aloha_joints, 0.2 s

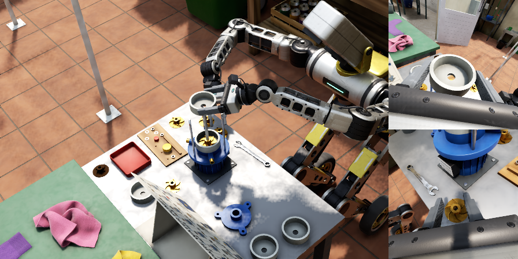R joints 90 79 -86 110 -61 50 -37, 467 -247 62, 41 65 -64, 85 -53 0, 40. L joints 117 8 -90 68 -86 33 20, 585 -148 316, 59 -74 -31, -78 -62 0, 86. Torso joints 160. Base. Camera 1283 850 1438, -38 -59 -71, -78 62 -10
[2.040, 0.140, -1.574, 1.179, -1.495, 0.576, 0.343, 0.79, 1.573, 1.387, -1.499, 1.920, -1.071, 0.877, -0.638, 0.36, 0.160, 0.000, 0.000, 0.000]

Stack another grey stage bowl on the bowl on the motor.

[2.026, 0.161, -1.603, 1.228, -1.541, 0.541, 0.394, 0.75, 1.573, 1.388, -1.499, 1.920, -1.071, 0.877, -0.637, 0.36, 0.160, 0.000, 0.000, 0.000]
